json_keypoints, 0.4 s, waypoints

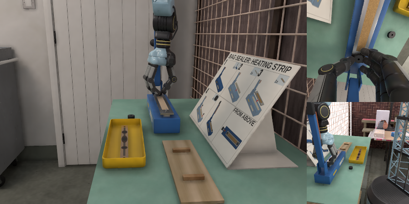R 757 64 859, -5 3 -100, -87 48 6, 22, tips 0 -21 175, 30 15 176, 0 25 178, -30 18 176. Camera -19 -658 1094, 69 67 -27, 70 -71 2
{"arm": {"points": [764.0, 60.8, 979.3, 775.9, 54.0, 858.2, 739.0, 74.3, 860.8], "thumb": [0.0, -20.9, 174.8], "index": [30.3, 15.3, 176.0], "middle": [0.0, 24.5, 177.8], "ring": [-30.3, 17.6, 176.2]}}

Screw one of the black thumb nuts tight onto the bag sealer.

{"arm": {"points": [759.2, 57.3, 979.0, 762.5, 51.0, 858.4, 748.3, 75.1, 860.0], "thumb": [0.0, -20.5, 174.3], "index": [30.3, 15.5, 176.0], "middle": [0.0, 23.7, 177.4], "ring": [-30.3, 16.7, 176.2]}}
